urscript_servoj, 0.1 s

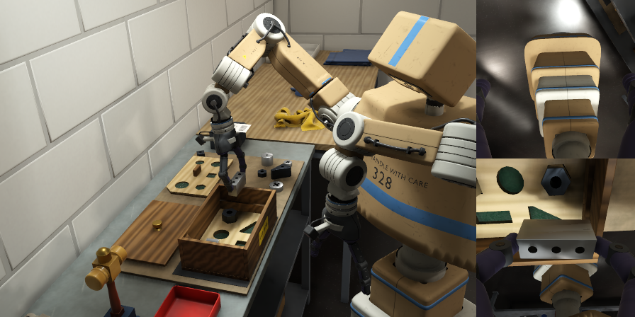R joints -18 137 22 113 -60 45 -70, 322 -379 173, -10 13 -99, -85 -53 1, 65, tips 0 -40 146, 0 41 146. L joints 124 -3 -99 93 -78 30 -84, 345 35 147, 0 0 -100, 0 -100 0, 126, tips 0 75 146, 0 -74 147. Torso joints 409. Camera 925 590 815, -48 -75 -45, -83 56 -6
servoj([-0.3175, 2.3942, 0.3777, 1.9689, -1.0547, 0.7913, -1.2299]) # right
rq_move(124) # right
set_thumb([0.000, -0.040, 0.146]) # right
set_index([0.000, 0.041, 0.146]) # right
servoj([2.1598, -0.0486, -1.7247, 1.6162, -1.3623, 0.5268, -1.4628]) # left
rq_move(0) # left
set_thumb([0.000, 0.075, 0.146]) # left
set_index([0.000, -0.074, 0.147]) # left
set_torso([0.409])

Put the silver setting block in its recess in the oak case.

servoj([-0.4955, 2.4569, 0.6047, 1.8669, -1.0859, 0.7971, -1.1671]) # right
rq_move(154) # right
set_thumb([0.000, -0.001, 0.133]) # right
set_index([0.000, -0.014, 0.123]) # right
servoj([2.1621, -0.0482, -1.7232, 1.6157, -1.3633, 0.5293, -1.4633]) # left
set_torso([0.408])
